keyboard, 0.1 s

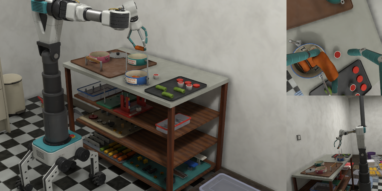R -10 756 2638, 25 92 31, 96 -19 -20, 76, tips 0 -44 200, 37 21 200, -40 24 200. Base. Camera 995, 0 39 92, 100 0 0

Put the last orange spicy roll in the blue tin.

> f11 x4
